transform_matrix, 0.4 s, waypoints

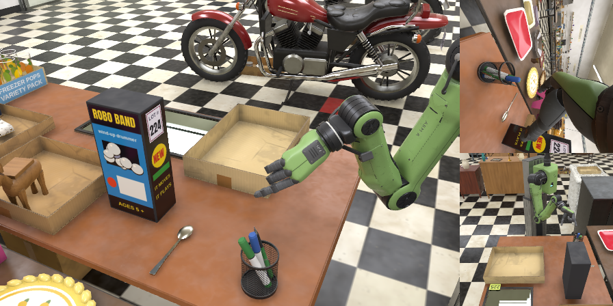R 490 -230 223, 47 -59 -66, 78 63 -1, 65, tips 16 -7 124, 15 102 125, 6 44 74, -10 40 66. Camera 790 409 737, -26 -80 -54, -95 32 -2
matrix: -0.418 0.776 0.472 0.490 0.505 0.630 -0.589 -0.230 -0.755 -0.008 -0.655 0.223; gripper: 0.065; thumb: 0.016 -0.007 0.124; index: 0.015 0.102 0.125; middle: 0.006 0.044 0.074; ring: -0.010 0.040 0.066

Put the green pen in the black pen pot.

matrix: -0.401 0.794 0.457 0.486 0.504 0.608 -0.613 -0.242 -0.765 -0.016 -0.644 0.230; gripper: 0.071; thumb: 0.016 -0.012 0.123; index: 0.015 0.106 0.123; ring: -0.010 0.040 0.065
